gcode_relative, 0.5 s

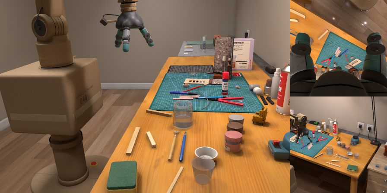R 435 -104 268, 0 0 -100, 0 100 0, 133, tips 0 -80 120, 70 40 120, -70 40 120. Camera 688 -1022 388, -21 92 -34, 98 20 -6

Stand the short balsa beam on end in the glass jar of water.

G91 G1 X1.1 Y-2.7 Z-7.1
